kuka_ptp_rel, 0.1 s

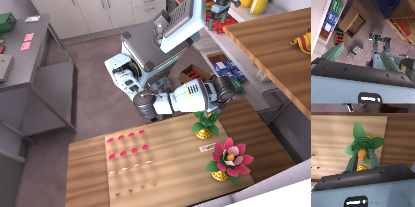R joints 133 17 -86 72 -71 104 -109, 543 -77 197, -12 3 -99, 20 98 0, 33. L joints 64 130 10 124 148 -107 33, 213 362 341, 0 0 -100, 0 -100 0, 110. Torso joints 394. Base. Camera 737 -523 890, -49 34 -81, 65 76 -7

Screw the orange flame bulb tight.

R: PTP_REL {A1 -0.29, A2 0.49, A3 0.85, A4 1.93, A5 -2.06, A6 -0.14, A7 -9.74}
